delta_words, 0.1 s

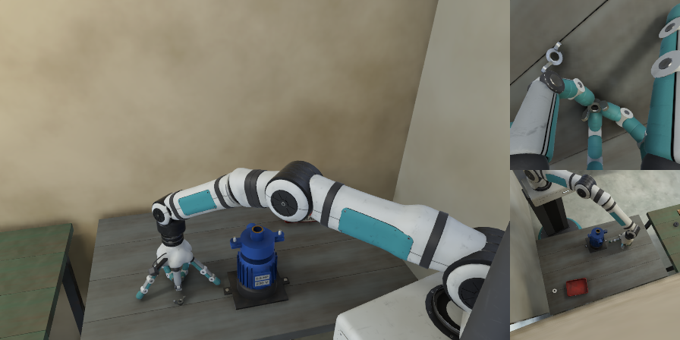R -217 886 827, 2 99 -10, -24 10 97, 14, tips 0 -15 133, 107 -35 134, 9 12 133, -9 12 133, -110 -35 132. Base. Camera 890, 0 52 86, 100 -1 0

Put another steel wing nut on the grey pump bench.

R down 4 tipaway 0 close 3t500501499i503499497m499499499r501499499l500500500 B500500500
